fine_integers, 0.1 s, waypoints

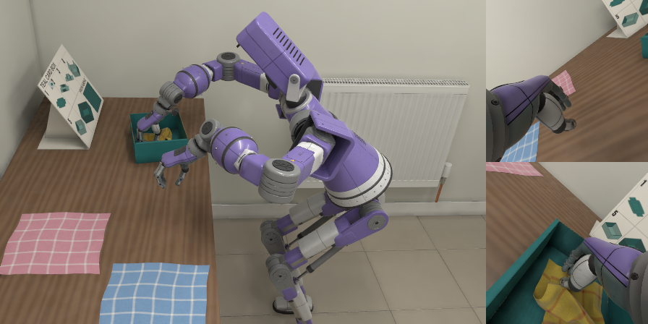R 621 -200 28, -9 -1 -100, 98 16 -9, 13, tips 15 33 124, 21 60 125, 4 61 126, -13 61 122. L 534 195 132, 14 0 -99, -99 0 -14, 27, tips 15 -26 124, 21 -68 125, 4 -68 126, -13 -68 121. Base. Camera 491 1516 1051, -11 -84 -54, -99 10 6
62074,-19965,2765,-19969,-23428,979,1257,1529,3295,12439,2089,6020,12534,405,6084,12553,-1268,6120,12171,53352,19467,13249,-21455,21502,-1458,2692,1512,-2578,12426,2104,-6767,12510,430,-6774,12565,-1256,-6757,12142,0,0,0

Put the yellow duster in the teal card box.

61897,-19920,2371,-19967,-23430,979,1287,1539,3265,12447,2102,6041,12511,406,6044,12537,-1270,6164,12174,53400,19412,13247,-21454,21503,-1457,2641,1509,-2589,12426,2101,-6773,12508,433,-6791,12572,-1254,-6743,12184,-36,85,7
